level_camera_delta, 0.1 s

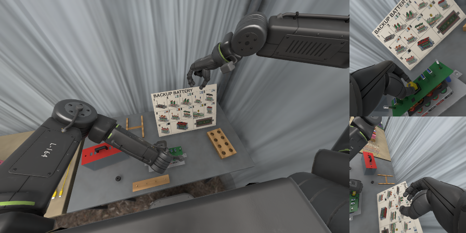R 81 283 359, -1 100 0, -83 -1 56, 21, tips 13 23 104, 20 56 105, 5 57 105, -8 34 55, -18 33 50. L -54 620 240, 0 100 1, 18 1 -98, 2, tips 12 -29 105, 14 -50 106, 6 -38 54, -9 -36 47, -18 -35 43. Base. Camera 752, 0 80 61, 100 0 0

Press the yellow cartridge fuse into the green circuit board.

R500500500500500500499t500500500i500499500m500499500r500500499l499501500 L500503500500500500498t501491498i501510497m500500500r500500500l500500501 B500500500
